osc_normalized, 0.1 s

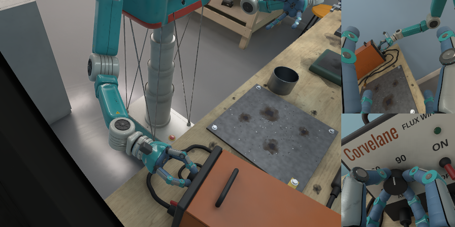R 577 -533 966, 99 15 -1, 4 -33 -94, 27, tips 0 -22 122, 17 0 122, 0 17 122, -23 0 122. L 443 108 1124, -18 -98 -7, -95 15 27, 126, tips 0 73 123, 73 0 123, 0 -73 123, -73 0 123. Camera 690 -797 1512, -39 53 -75, 74 66 8

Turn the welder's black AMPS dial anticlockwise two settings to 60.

[-0.003, 0.003, 0.004, -0.302, -0.052, -0.007, 0.81, 0.000, -0.013, 0.013, 0.025, 0.000, 0.025, 0.000, 0.019, 0.025, -0.025, 0.000, 0.019, 0.000, 0.000, 0.000, 0.000, 0.000, 0.000, -1.00, 0.000, 0.000, 0.000, 0.000, 0.000, 0.000, 0.000, 0.000, 0.000, 0.000, 0.000, 0.000]
